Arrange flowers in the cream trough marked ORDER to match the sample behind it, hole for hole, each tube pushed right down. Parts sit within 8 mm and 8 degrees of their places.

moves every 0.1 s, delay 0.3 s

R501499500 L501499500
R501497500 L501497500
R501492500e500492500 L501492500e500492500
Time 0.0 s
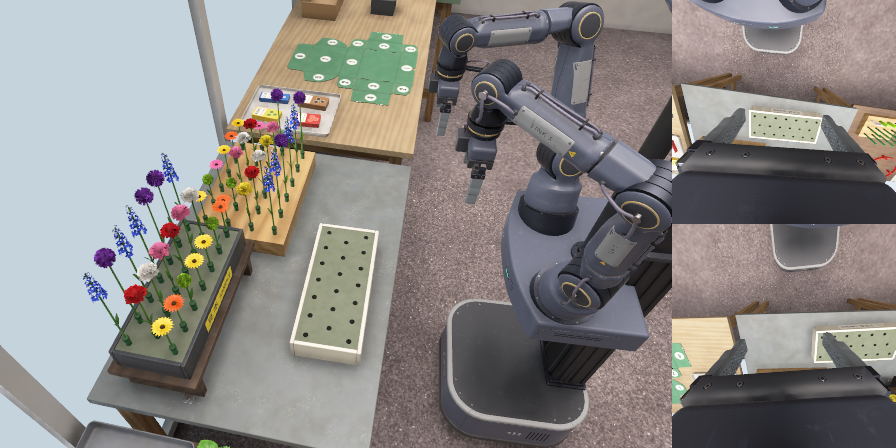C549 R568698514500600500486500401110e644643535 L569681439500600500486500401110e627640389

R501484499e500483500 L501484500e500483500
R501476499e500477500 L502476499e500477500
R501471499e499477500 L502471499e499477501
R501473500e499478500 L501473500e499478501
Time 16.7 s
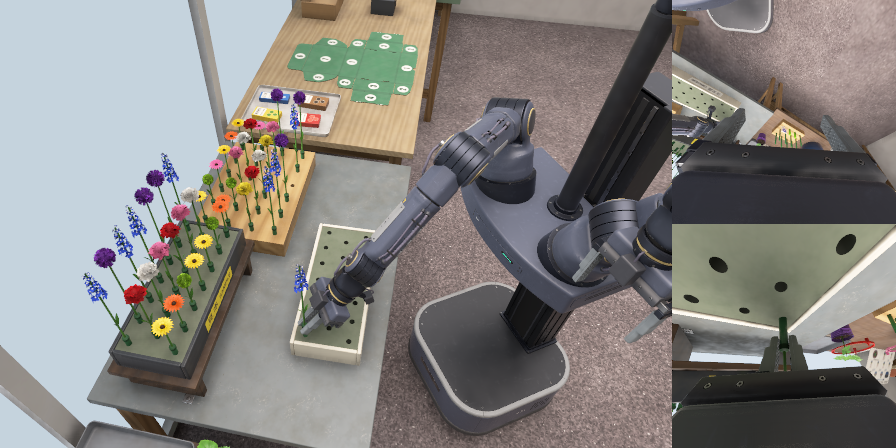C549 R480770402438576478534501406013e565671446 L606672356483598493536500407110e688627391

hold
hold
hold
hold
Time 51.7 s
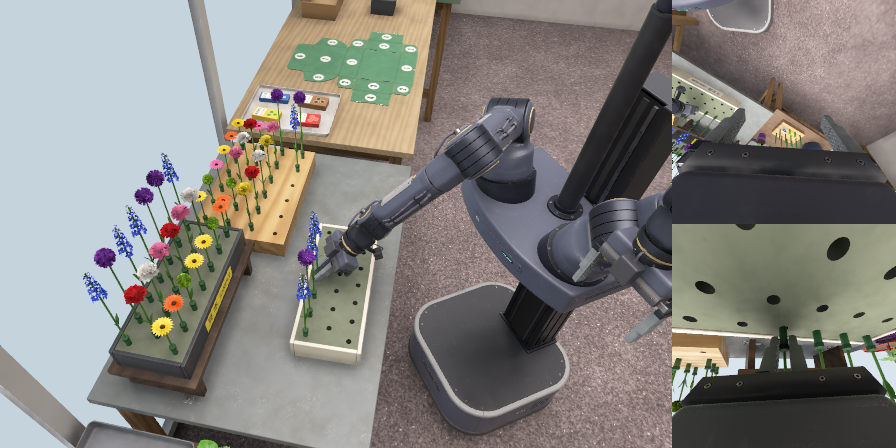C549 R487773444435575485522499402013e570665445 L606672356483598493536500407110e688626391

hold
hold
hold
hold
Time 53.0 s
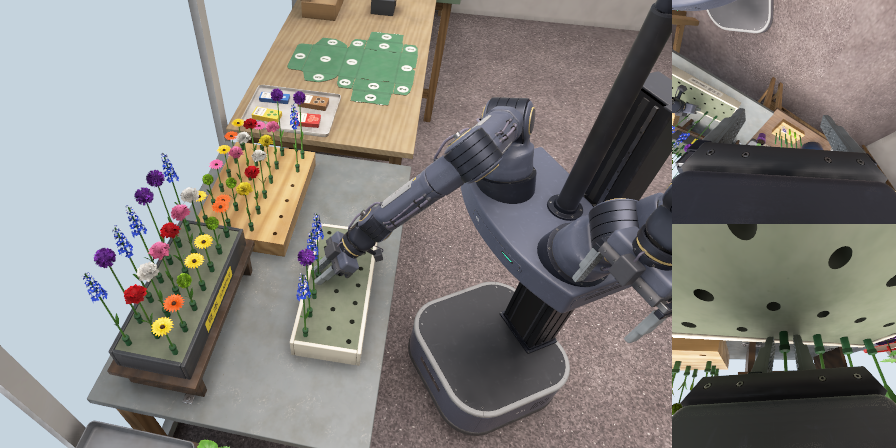C549 R487774444435575485522499402026e570667444 L606672356483598493536500407110e688626391

R526469514500501500500
R519476522500503499500
R508484536501505497500
R499491549502508496500
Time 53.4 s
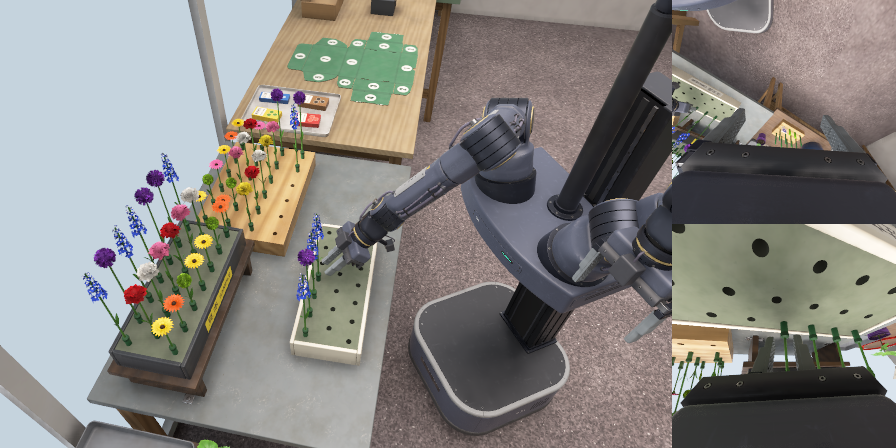C549 R496765446435575485522499402026e576659444 L606672356483598493536500407110e688626391

R493496557502509496500
R492498557501509496500
R491498558501509496500
R492499558501509497500e473493528
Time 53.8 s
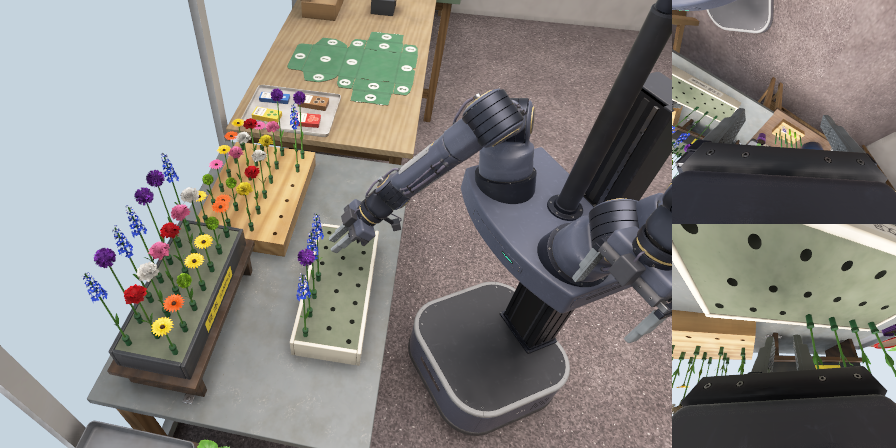C549 R498759461437577492513500401026e577649451 L606672357483598493536500407110e688626391

R492500558501508498500e475497527
R492500558501508499500e475498529
R492500557500508499500e476498532
R492500557500508499500
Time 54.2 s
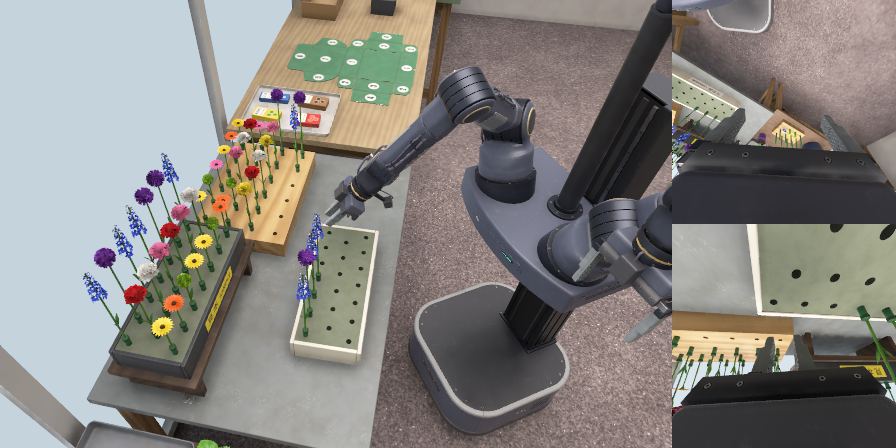C549 R495758485441580500501501400026e565644463 L606672357482598493536500407110e688626391

R492500557500508500500
R493500557500508501500
R493500557500508502500
R493501556500507502500e482507530
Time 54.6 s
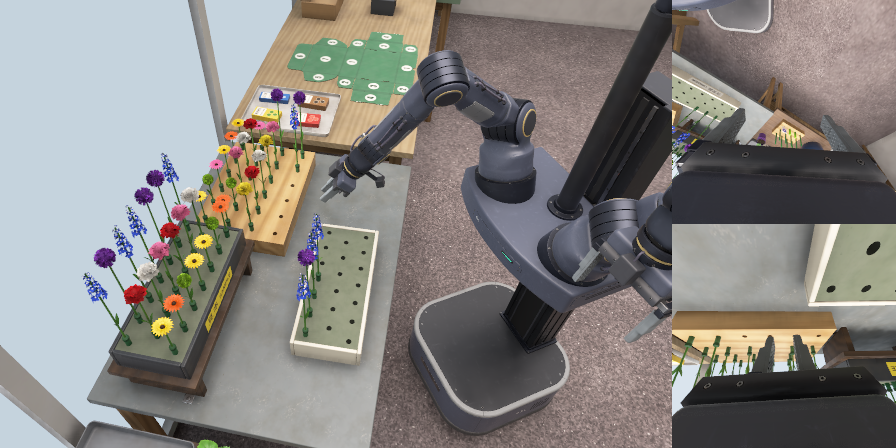C549 R491759508442581507490502401026e555643476 L606672357482598493536500407110e688626391

R494501556500506503500
R494501557501507503500
R494501556501507504500
R493501555500506504500e486513531
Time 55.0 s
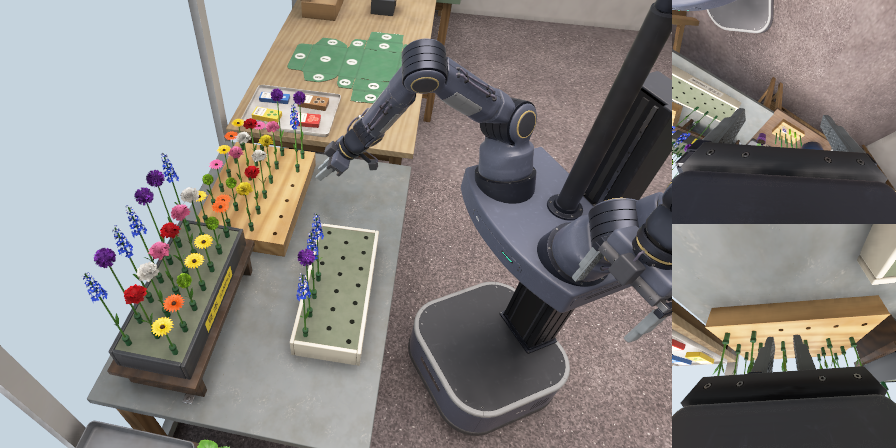C549 R488759531442580513479501402026e548644490 L606672357482598493536500407110e688626391

R493504553500505504500e486516529
R491506546501505504500
R491508532501503503500
R493508518500502502500
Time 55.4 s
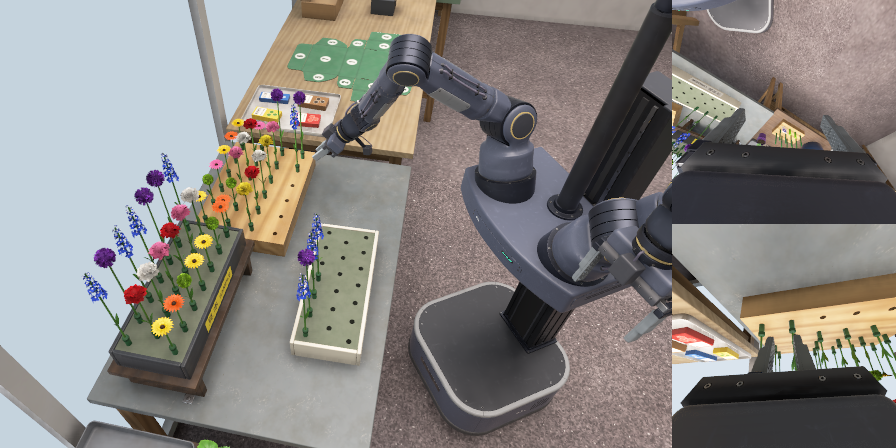C549 R486760554439577519471500404026e541649503 L606672357483598493536500407110e688626391

R496505507
hold
hold
hold
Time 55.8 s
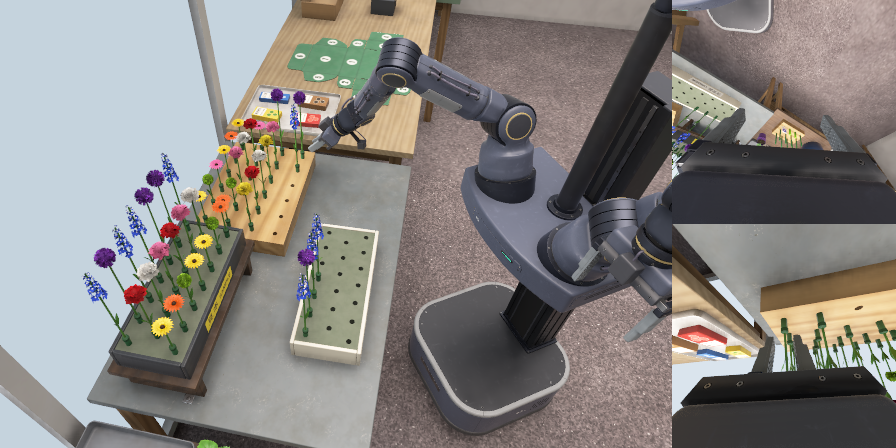C549 R482763566437575522467500406026e537655512 L606672357483598493536500407110e688626391

hold
hold
R501499499
hold
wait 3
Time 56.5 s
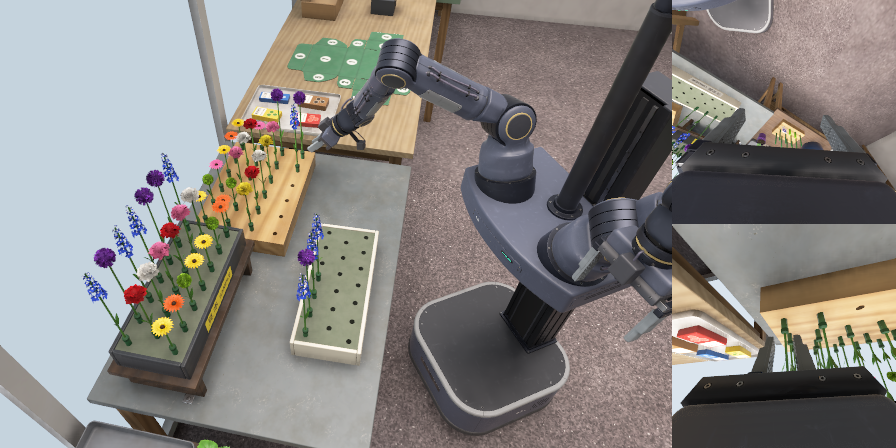C549 R482764566437574522467500406026e537656512 L606672357483598493536500407110e688626391

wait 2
R493508502
R485517505
R480524507
R480524507500500500490
R486518505
R492510503
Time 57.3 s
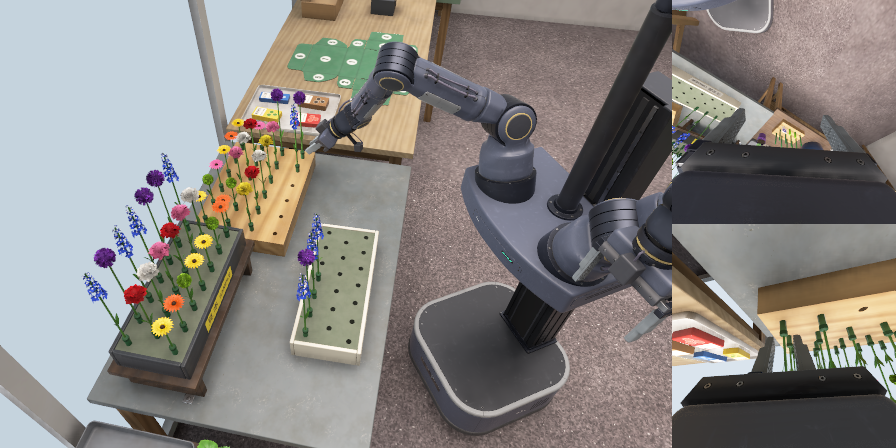C549 R479767567437574522467500406026e535660513 L606672357483598493536500407110e688626391

hold
R500500501
R501499500
hold
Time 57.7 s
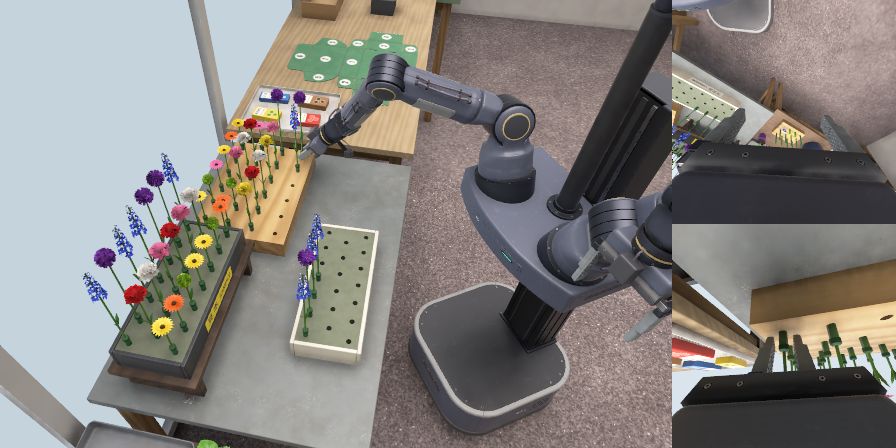C549 R472775569437575522467500406026e532668516 L606672357483598493536500407110e688626391

hold
hold
R501499500500500500497
hold
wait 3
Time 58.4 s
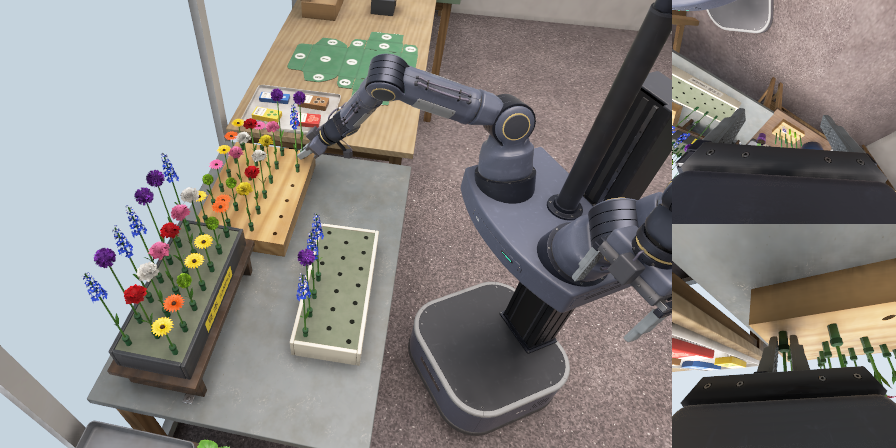C549 R472775569437575522467500406016e532668516 L606672357483598493536500407110e688626391

hold
R501495500
R501486500e503491498
R501476500e507481499
R500468501e512472504
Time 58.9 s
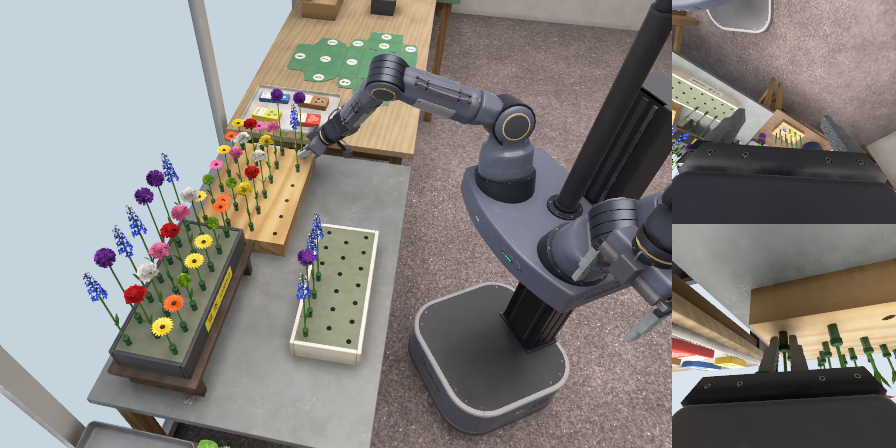C549 R472775569437575522467500406014e532668516 L606672357483598493536500407110e688626391

R500468501e514471507
R501475500e512477505
R501484500e507487503
Re503494502
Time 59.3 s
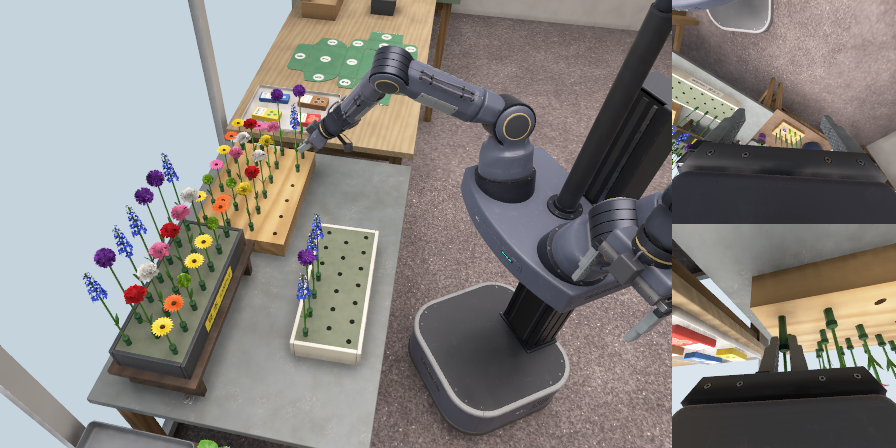C549 R472767569437574522467500406014e534661516 L606672357483598493536500407110e688626391

hold
hold
hold
R502493499
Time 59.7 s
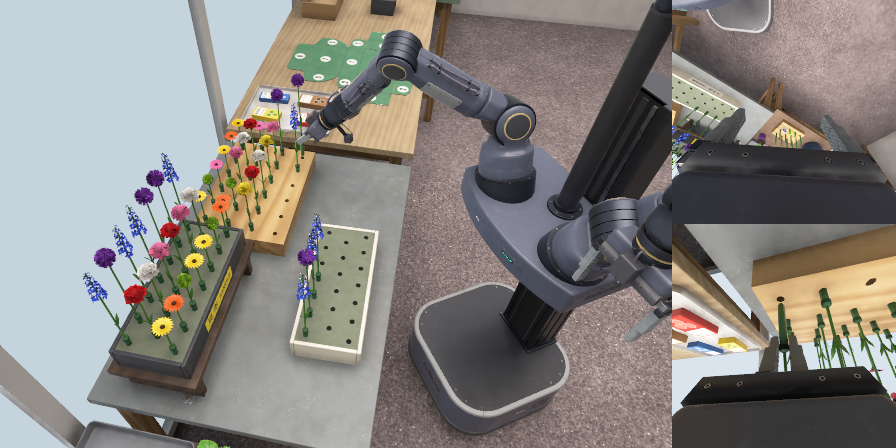C549 R472760569437575522467500406013e538654518 L606672357483598493536500407110e688626391

R505486496500499500500
R512480485500498500500
R520481473500497500500
R524486460500496500500
R524492452500495500500
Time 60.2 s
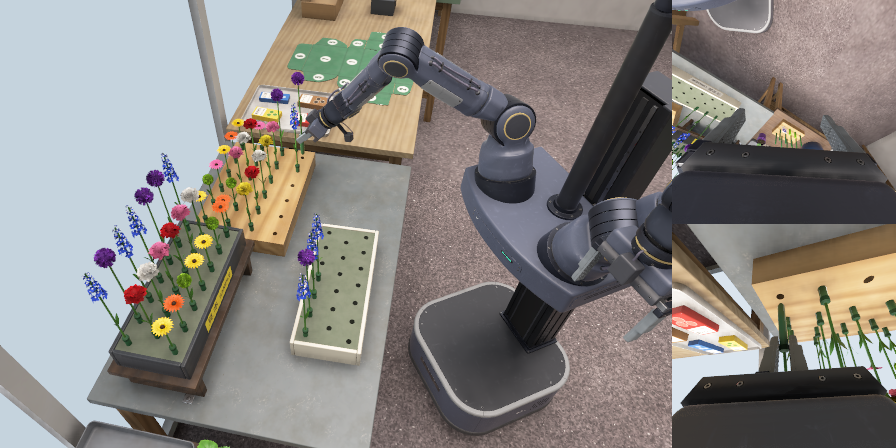C549 R473757568437575522467500406013e539652518 L606672357483598493536500407110e688626391

R519496446500495500500e511492454
R514498446500495500500
R510499444500495500500
R507499444500496500500
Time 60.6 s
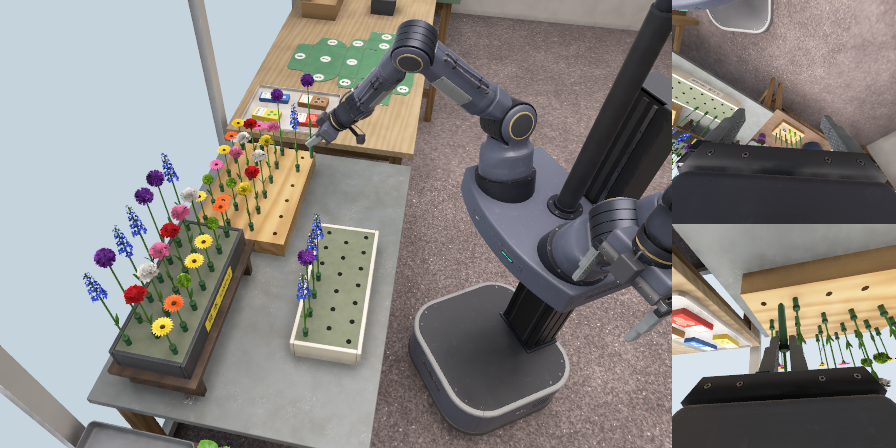C549 R481752553436575518472500404013e545643507 L606672357483598493536500407110e688626391

R506499443500496500500
R505499442500495500500e520502456
R504499442500495500500e521504457
R504500444500496500500e523504461
